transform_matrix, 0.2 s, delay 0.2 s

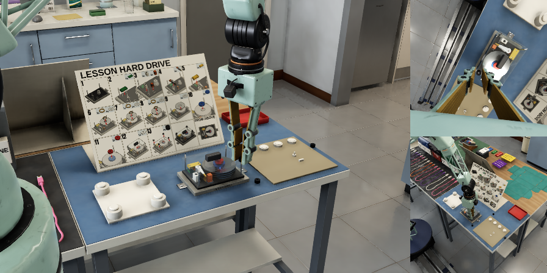R 787 99 82, 0 0 -100, 5 100 0, 21. Base. Camera -110 -517 665, 69 57 -44, 64 -77 0
matrix: -0.999 0.050 0.001 0.787 0.050 0.999 0.000 0.099 -0.001 0.000 -1.000 0.082; gripper: 0.021
base: 0.000 0.000 0.000

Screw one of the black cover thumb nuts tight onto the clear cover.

matrix: -0.802 -0.597 0.000 0.787 -0.597 0.802 -0.001 0.100 0.001 -0.001 -1.000 0.082
